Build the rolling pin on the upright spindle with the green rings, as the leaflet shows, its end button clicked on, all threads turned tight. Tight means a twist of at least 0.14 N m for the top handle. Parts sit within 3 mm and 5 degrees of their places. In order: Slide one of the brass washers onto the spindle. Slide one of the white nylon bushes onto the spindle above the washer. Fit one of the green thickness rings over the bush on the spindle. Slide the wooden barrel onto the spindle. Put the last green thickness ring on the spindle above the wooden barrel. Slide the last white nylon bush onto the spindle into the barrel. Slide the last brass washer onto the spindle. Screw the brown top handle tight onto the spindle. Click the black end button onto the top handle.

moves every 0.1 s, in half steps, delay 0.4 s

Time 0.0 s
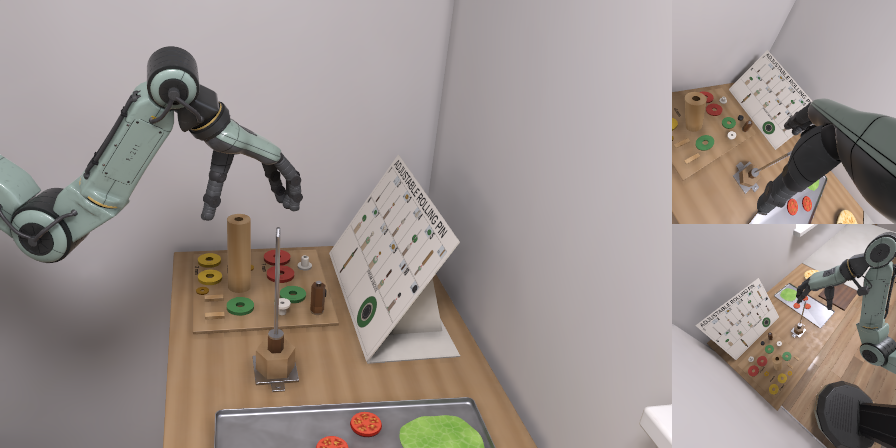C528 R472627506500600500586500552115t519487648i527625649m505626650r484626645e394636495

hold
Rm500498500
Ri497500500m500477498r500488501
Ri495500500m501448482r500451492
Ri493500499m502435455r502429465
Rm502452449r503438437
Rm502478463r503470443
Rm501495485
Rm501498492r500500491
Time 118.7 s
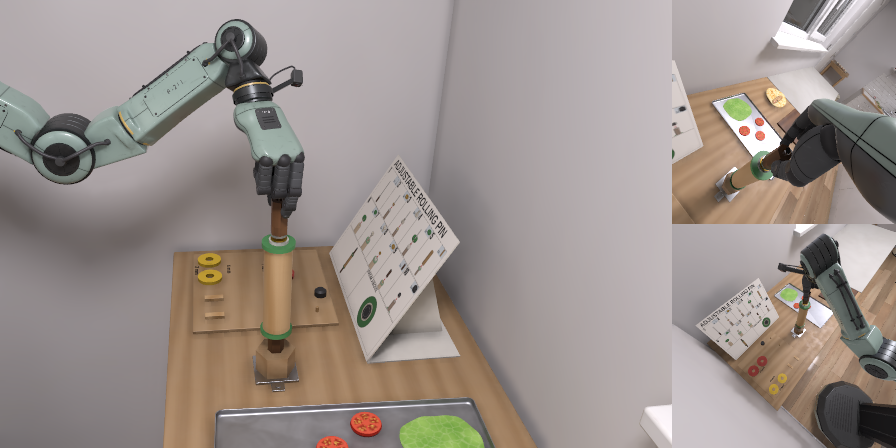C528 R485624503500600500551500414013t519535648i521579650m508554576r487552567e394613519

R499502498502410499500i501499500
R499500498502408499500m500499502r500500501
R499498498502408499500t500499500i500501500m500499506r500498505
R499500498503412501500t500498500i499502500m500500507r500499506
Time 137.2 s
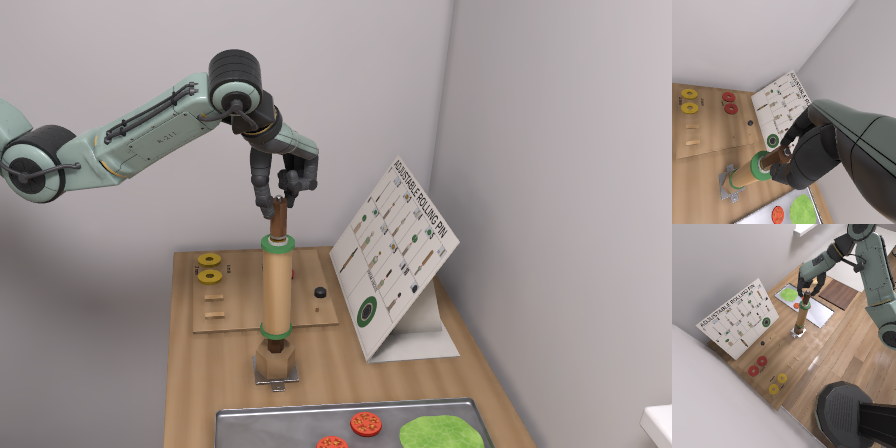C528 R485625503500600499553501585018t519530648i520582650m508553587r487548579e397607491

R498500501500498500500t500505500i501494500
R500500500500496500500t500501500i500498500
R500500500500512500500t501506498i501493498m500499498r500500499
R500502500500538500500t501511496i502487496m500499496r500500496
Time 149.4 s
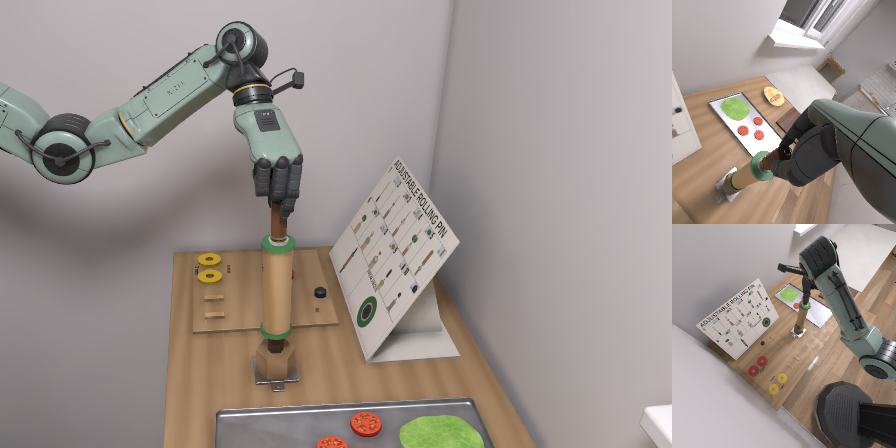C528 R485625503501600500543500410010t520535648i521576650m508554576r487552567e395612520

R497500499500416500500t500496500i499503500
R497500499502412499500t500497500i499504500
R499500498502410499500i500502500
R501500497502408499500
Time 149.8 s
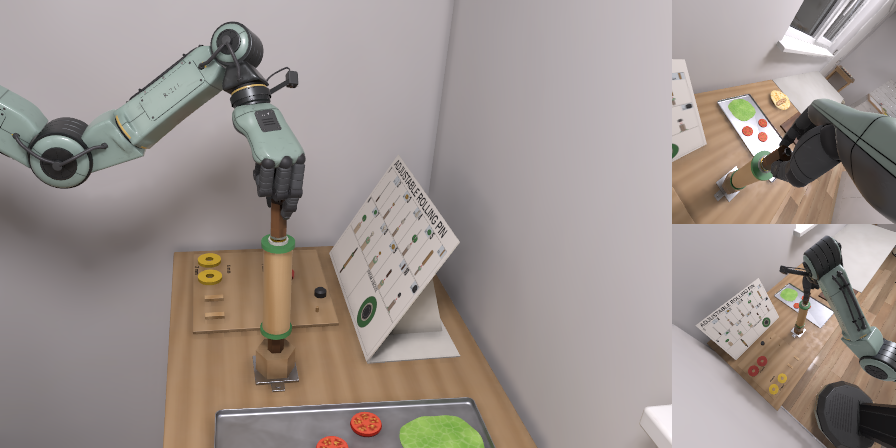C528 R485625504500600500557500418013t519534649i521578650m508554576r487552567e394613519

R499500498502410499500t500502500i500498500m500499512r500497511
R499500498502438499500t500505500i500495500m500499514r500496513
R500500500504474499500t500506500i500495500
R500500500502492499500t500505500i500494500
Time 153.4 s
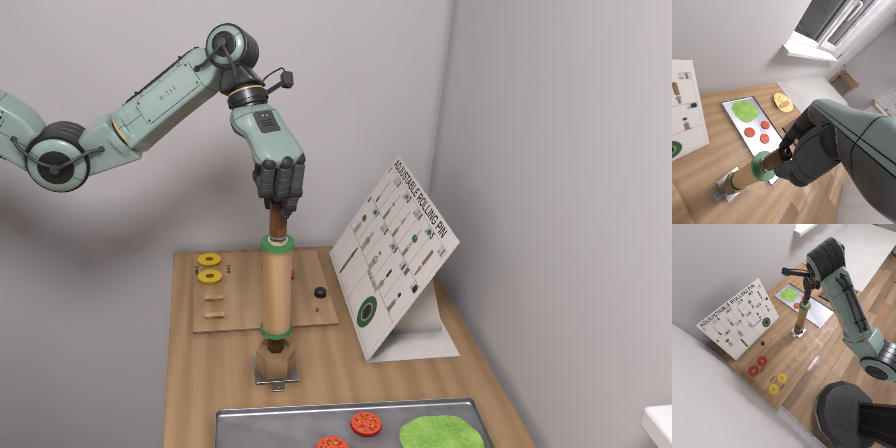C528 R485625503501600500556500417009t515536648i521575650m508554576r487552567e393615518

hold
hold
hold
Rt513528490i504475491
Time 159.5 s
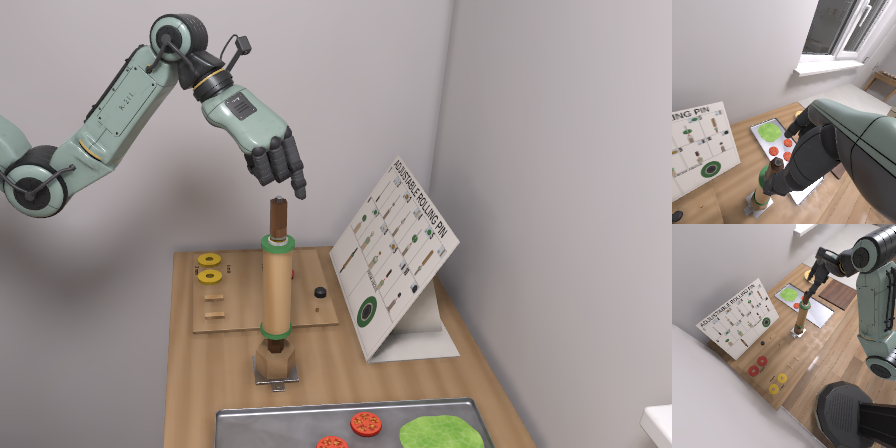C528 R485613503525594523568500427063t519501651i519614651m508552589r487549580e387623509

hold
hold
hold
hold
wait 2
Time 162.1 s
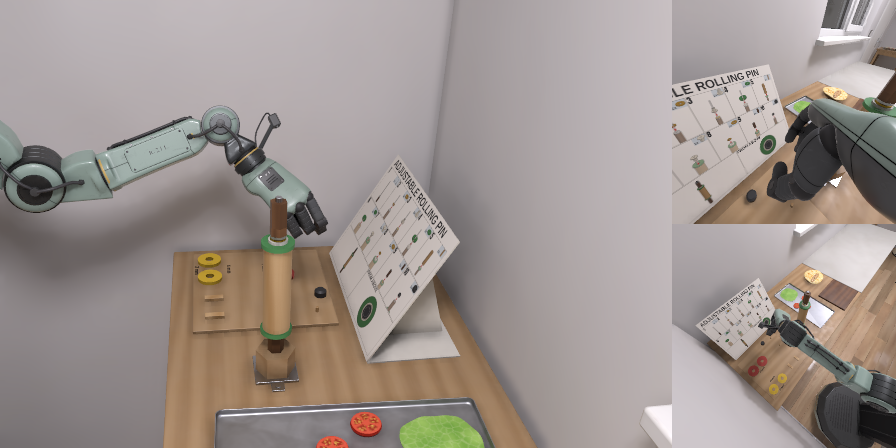C528 R498662551540587529559500419023t522526629i523583630m508552589r487549580e375632530

R506532521i500501500
R502516512r500500501
R501504504
hold
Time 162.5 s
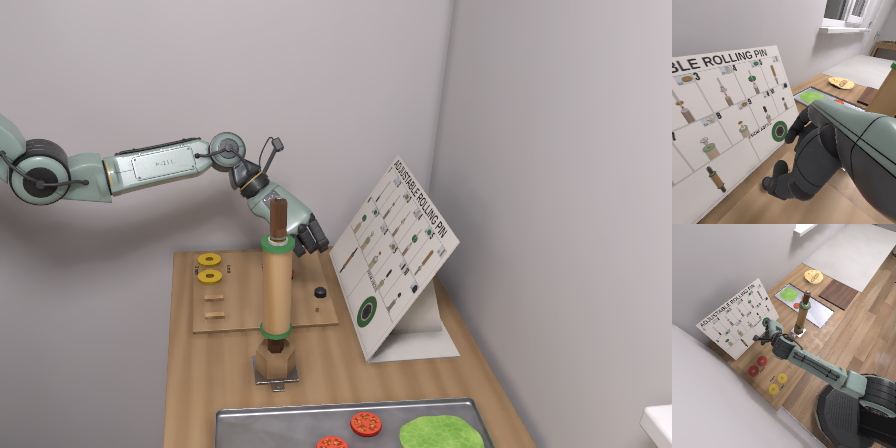C528 R501676560543585530557500418019t522529628i523581630m508552588r487549579e375630534

hold
hold
hold
R500504500
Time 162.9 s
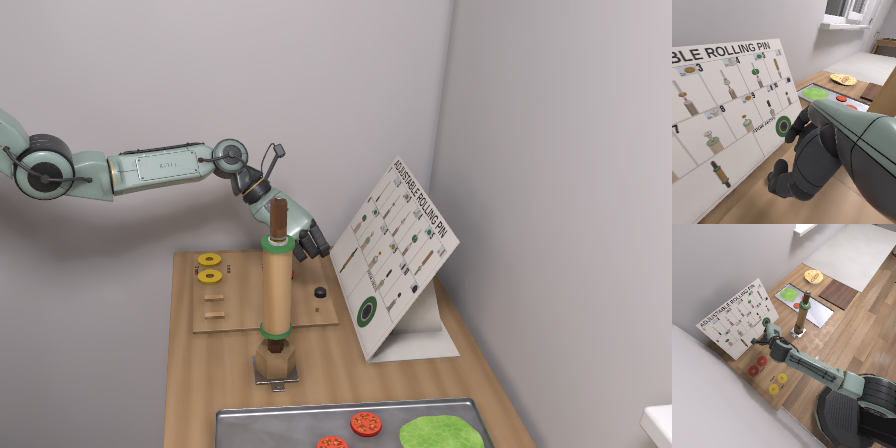C528 R501679563544585530556500417019t522530629i523583630m508552590r487548580e377628536

R500514500e500514500
R500530500e500532500
R500546500e500542500
R500554500e500542500
R500546500e500540500
R500540500e500540500
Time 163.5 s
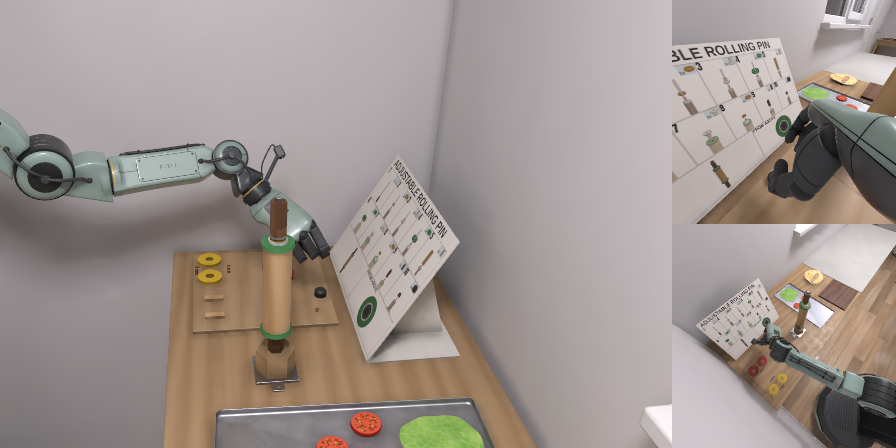C528 R501681563544585530556500417019t522530629i523583630m508552590r487548580e377629536

R500538500e500540500
R500540500e500540500
R500538500e500540500
R500532500e500542500
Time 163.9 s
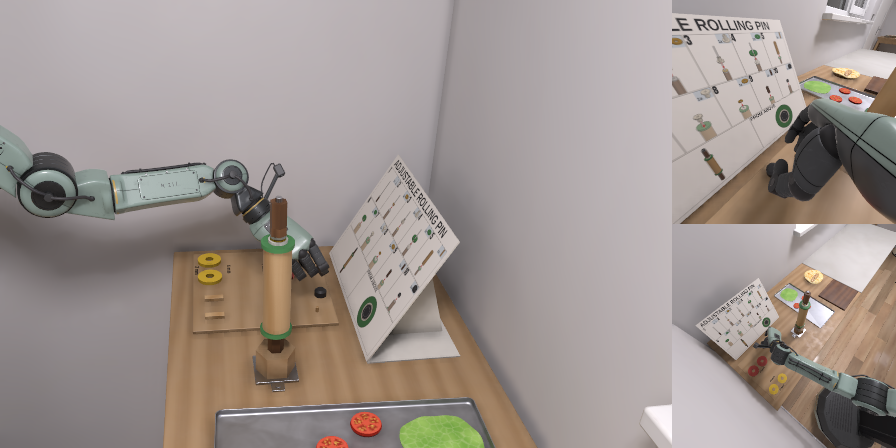C528 R501691563544585530556500417019t522530629i523583630m508552590r487548580e377638536

R500520500e498536501
hold
hold
hold
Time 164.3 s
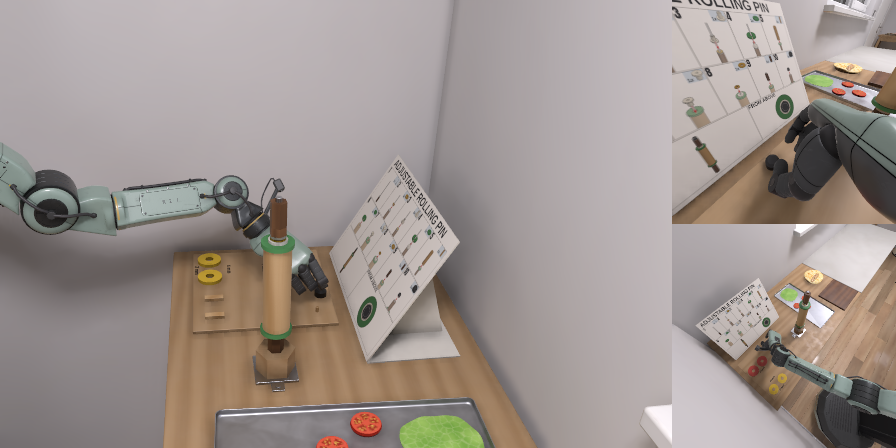C528 R502700563544585530556500417019t522530629i523583630m508552590r487548580e377647536

hold
hold
R509510507
R518520514
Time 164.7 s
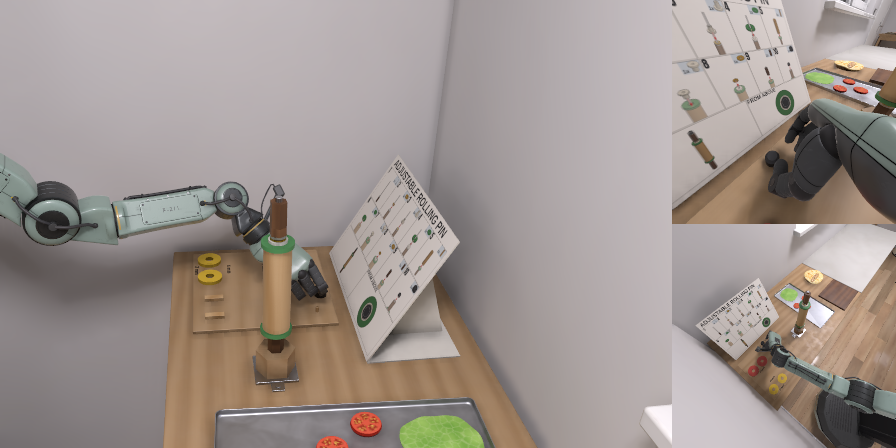C528 R502702563544585530556500417019t522530629i523583630m508552590r487548580e377652536

R521524515
R520524512t500502500i500499500
R512522508t500505500i500495500
R503518503
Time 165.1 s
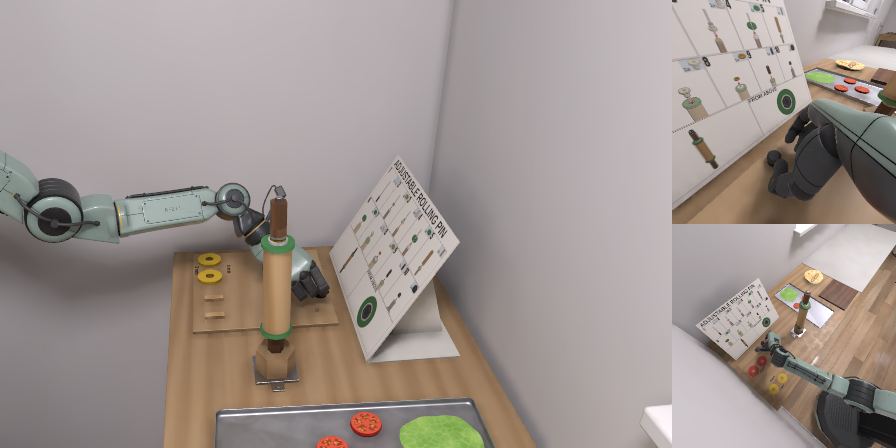C528 R503704564544585530556500417019t522530629i523583630m508552590r487548580e378650537

R500510500i501495501
Rt500502500i501495500
Rt500497500i500499500
Rt500500498i500498498m500500498r500500499
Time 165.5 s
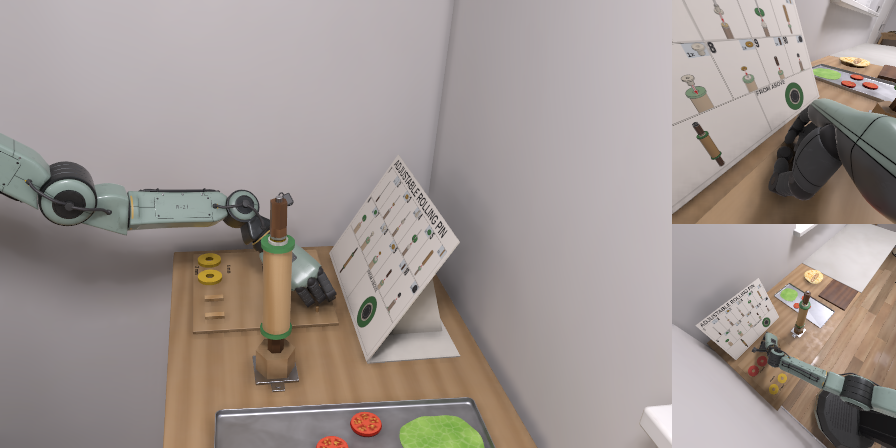C528 R506709566544585530556500417015t522532629i523580630m508552590r487548580e384643540

Rt501503497i501496497m500499496r500500496
Rt501506497i501494497
Rt501505499m500500496r500500496
Rt500505499i501493498m500500496r500500497
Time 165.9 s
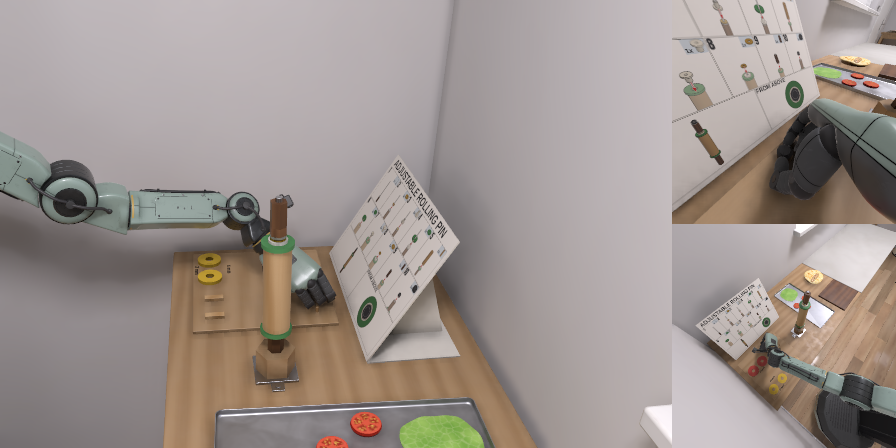C528 R506710566544585530556500417013t522533629i524577631m508552590r487548580e384642540

Rm500500496r500500497
Rt500506498m500500496r500500497
R500498500i501492497m500500496r500501497
R500488500
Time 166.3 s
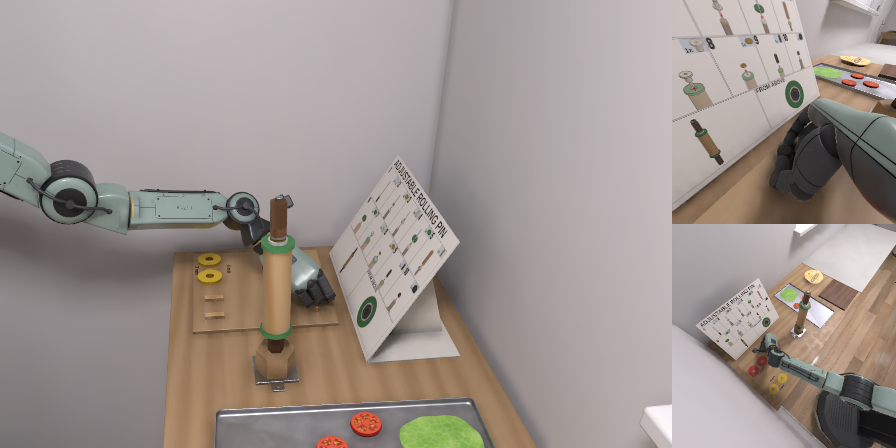C528 R506710566544585530556500417010t523535628i524576630m508552585r487549575e384642540

R499476498m500500496r500501497
R495458491
R492442484500498500500
R489428476500496500500m500502499r500501498
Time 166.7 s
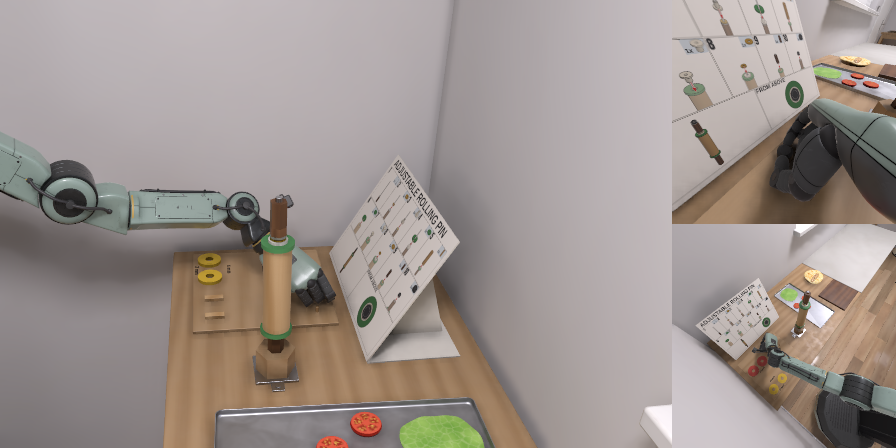C528 R506710566544585530556500417010t523535628i524576630m508552580r487549571e384642540

R489418472500496500500
R490410469500496500500
R493402466500496500500
R494400462500496500500
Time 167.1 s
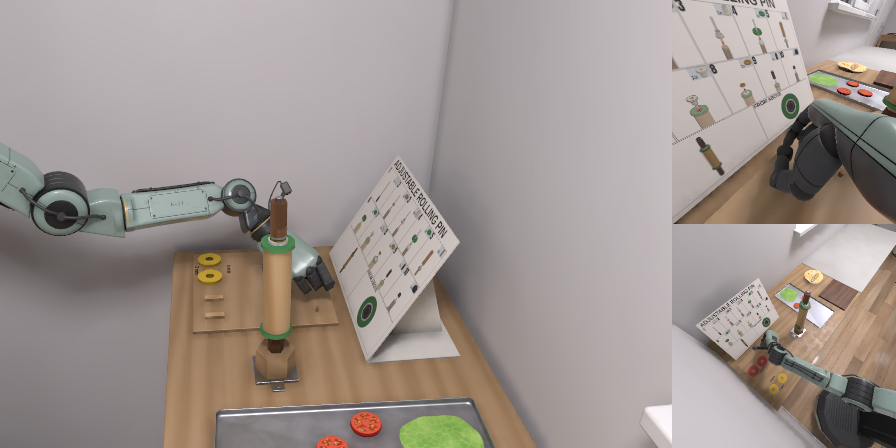C528 R505699564544585530557500418010t523535628i524576631m508552577r487550569e381647538

R494398462500496500500
R495398459501494502500
R497398460501494502500
R498400456498492501500
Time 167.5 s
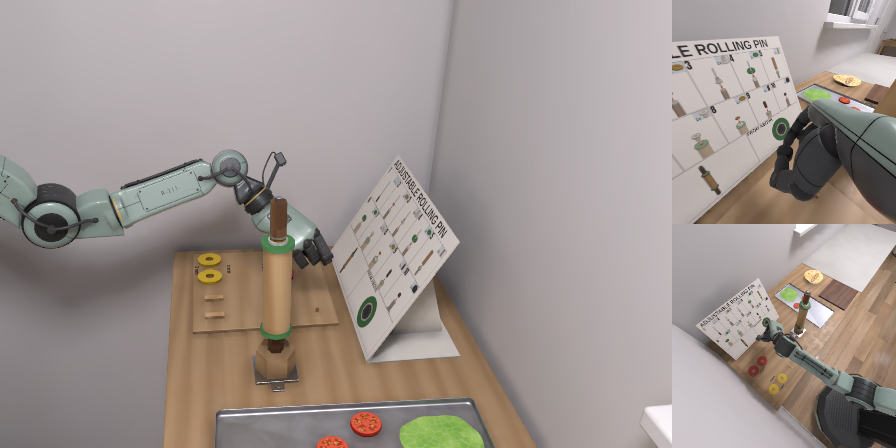C528 R503679556543585531559500419010t523535628i524576631m508554576r487551567e378652533

R498400456500490500500
R496402452501490502500
R495402448500490500500
R491406443500488500500
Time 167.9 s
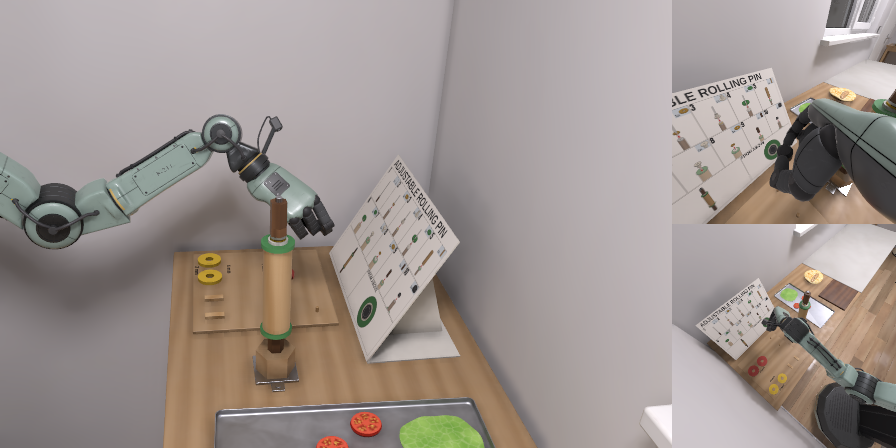C528 R502657548542585533563500422011t523535628i524576631m508554576r487551567e381650529

R489410440500486500500
R485418433500486500500
R477430425501488502500
R470450424501490502500
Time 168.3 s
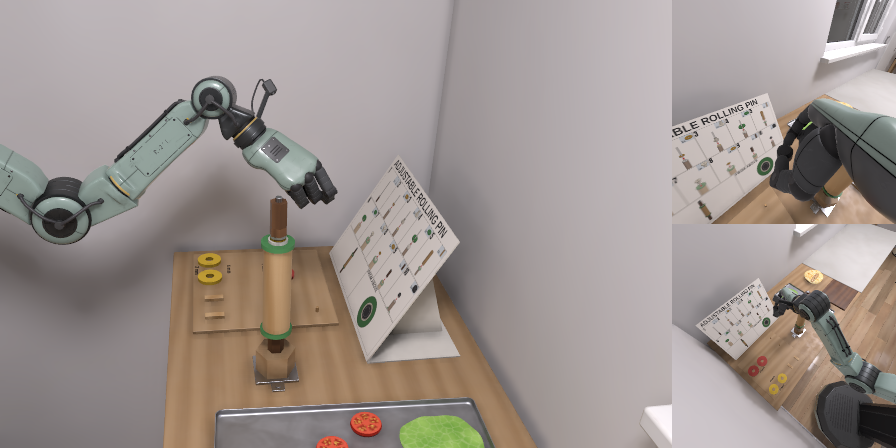C528 R500635537539584536568500427011t523535628i524576631m508554576r487551567e388644524

R464472424500490500500
R462494431500492500500
R464508441501494502500
R472514455
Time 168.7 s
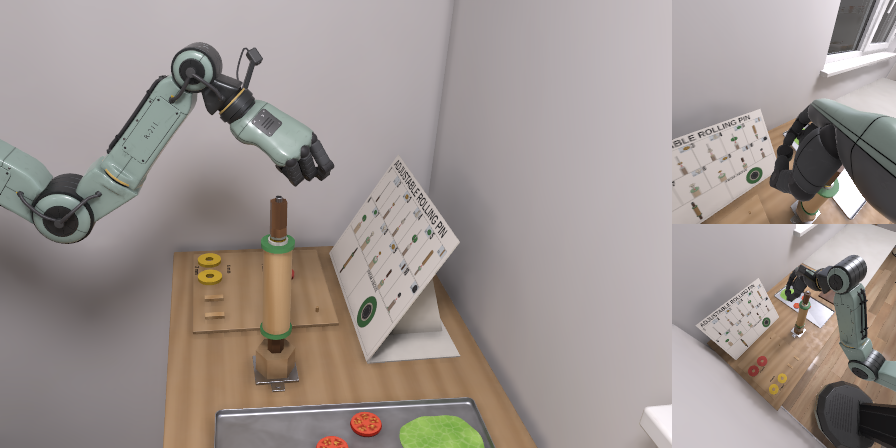C528 R496618522535585540575500434011t523535628i524576631m508554576r487551567e394638514

R478514466
R488510479
R495504493498498501500
hold
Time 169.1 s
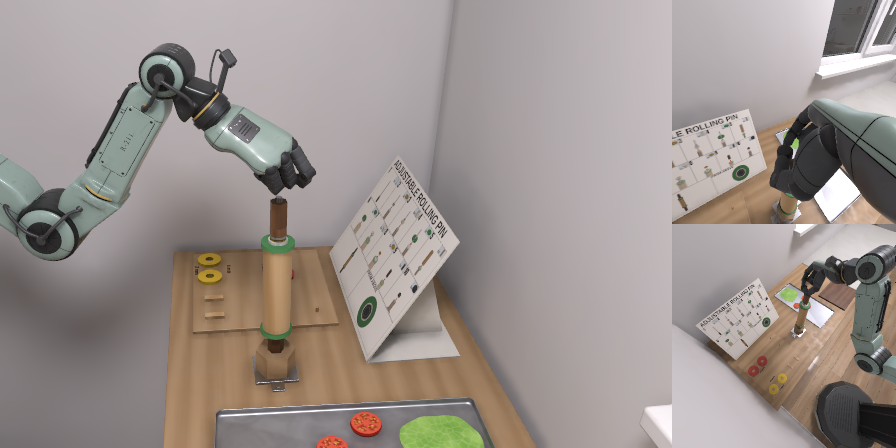C528 R488617507533585542579500438011t523535628i524576631m508554576r487551567e392640504

hold
R500506500
R500510500t499508497i502489495r500501500
R500512500t499509496i502488494
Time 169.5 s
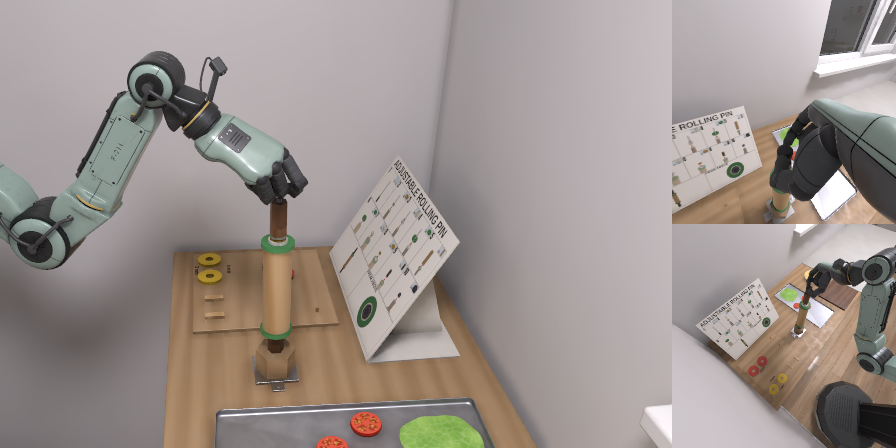C528 R485619504532585542579500439011t523535628i524576631m508554576r487551567e390642500

R500510500t499510496i502487494m500500499
R500510500t500510496
R498512501
R498514501
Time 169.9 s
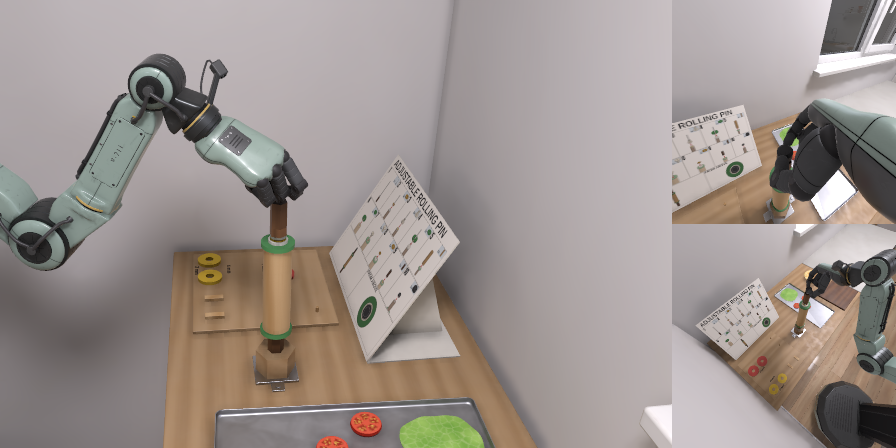C528 R486620504532585542579500439010t522535629i524576631m508554576r487551567e390643501

R500510500
R500512500
R500514500
R500514500
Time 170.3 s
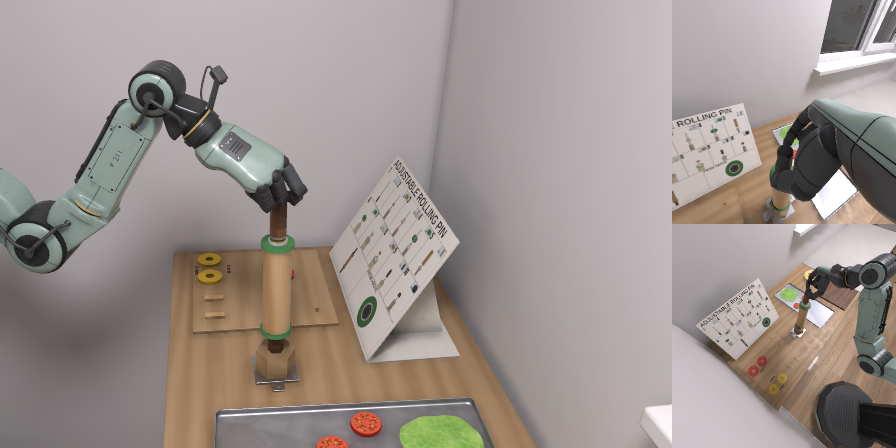C528 R485623504532585542579500439010t522535629i523576631m508554575r487552567e388644501

hold
hold
hold
hold
